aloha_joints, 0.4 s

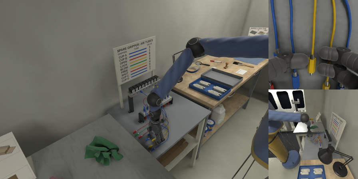R joints 83 3 -124 88 -56 -6 6, 664 97 5, 0 0 -100, -98 19 0, 14, tips 0 -19 159, 15 18 160, -15 18 160. Torso joints 938. Base. Camera 176 684 941, 63 -55 -54, -69 -72 -7
[1.448, 0.058, -2.161, 1.532, -0.980, -0.105, 0.102, 0.09, 0.000, -0.019, 0.159, 0.015, 0.018, 0.160, -0.015, 0.018, 0.160, 0.938, 0.000, 0.000, 0.000]

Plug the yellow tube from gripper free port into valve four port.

[1.448, 0.058, -2.161, 1.532, -0.980, -0.105, 0.102, 0.02, 0.000, -0.013, 0.159, 0.015, 0.011, 0.160, -0.015, 0.011, 0.160, 0.938, 0.000, 0.000, 0.000]
